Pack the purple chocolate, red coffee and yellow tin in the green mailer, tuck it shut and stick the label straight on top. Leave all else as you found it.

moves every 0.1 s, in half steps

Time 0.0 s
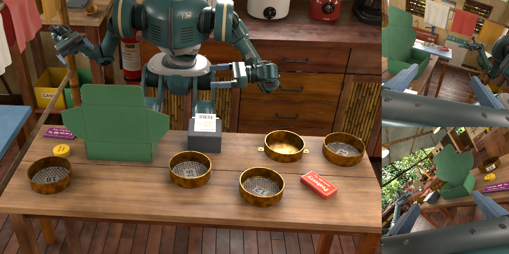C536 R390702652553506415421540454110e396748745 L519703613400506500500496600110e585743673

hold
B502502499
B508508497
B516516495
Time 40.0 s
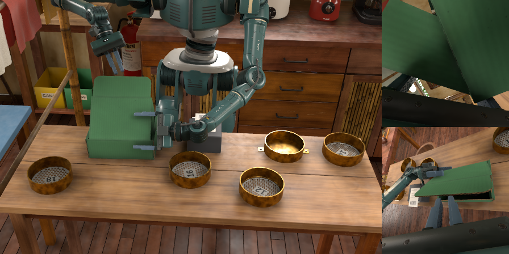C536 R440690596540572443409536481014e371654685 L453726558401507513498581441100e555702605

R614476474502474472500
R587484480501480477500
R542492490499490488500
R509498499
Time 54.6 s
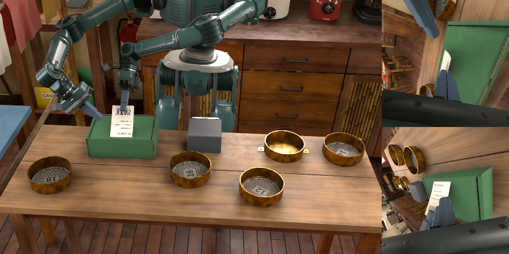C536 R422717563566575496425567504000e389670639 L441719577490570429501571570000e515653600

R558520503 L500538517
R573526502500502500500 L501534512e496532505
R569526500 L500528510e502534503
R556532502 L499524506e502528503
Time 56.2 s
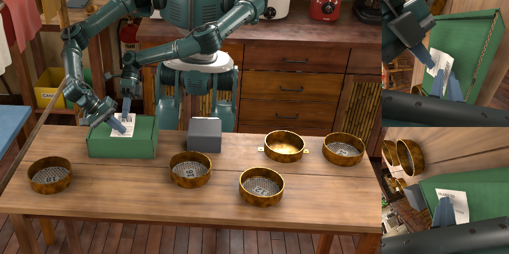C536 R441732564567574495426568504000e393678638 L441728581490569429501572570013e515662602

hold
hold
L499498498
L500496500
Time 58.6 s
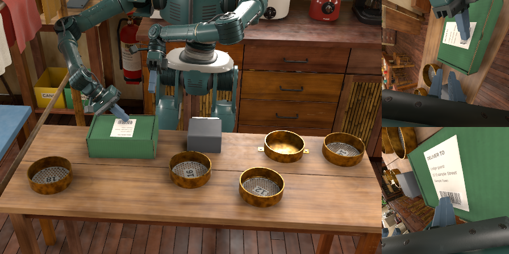C536 R442731582567574495426567504000e382676654 L465707592490570429501571570013e532648591

R500464500
hold
R500498500
hold
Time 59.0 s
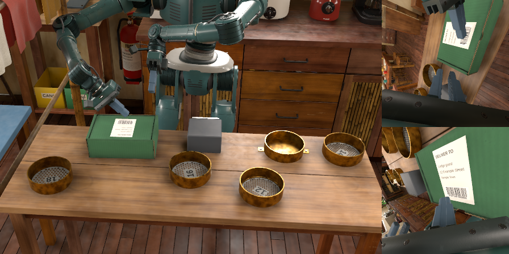C536 R442727582567574495426567505000e381674654 L465707592490570429501571570013e532648591

R493496500500500500540 L500500500500500500527
R465480510
R432460519
R415450526
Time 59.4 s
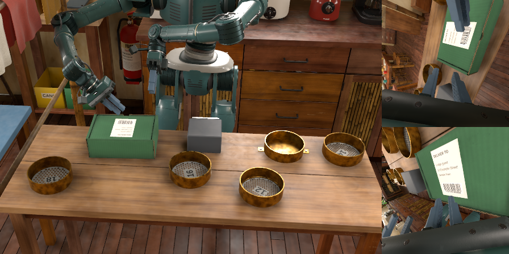C536 R437724584567574495426567505014e379671658 L465707592490570429501571570028e532648591

R415450526
R416450523
R422452521
R450470516
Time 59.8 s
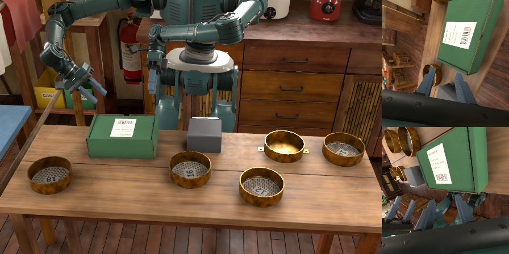C536 R419713589567574495426567505040e375665666 L465707592490570429501571570040e532648591

R482490505
hold
hold
hold
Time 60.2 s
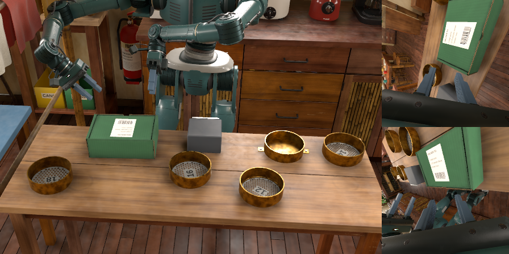C536 R415710590567574495426567505040e375665667 L465707592490570429501571570040e532648591

hold
L501500502
hold
hold
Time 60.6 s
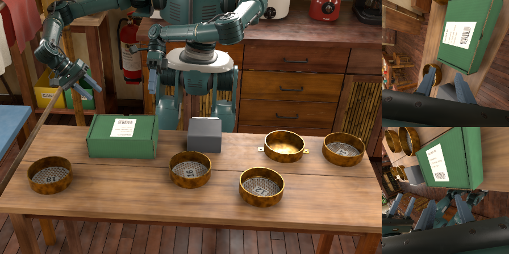C536 R415710590567574495426567505040e375665667 L465707592490570429501571570040e532648591

hold
hold
hold
hold
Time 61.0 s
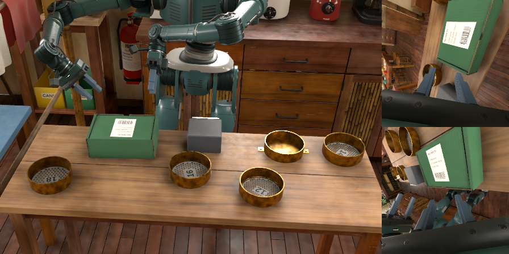C536 R415710590567574495426567505040e375665667 L465707592490570429501571570040e532648591

done
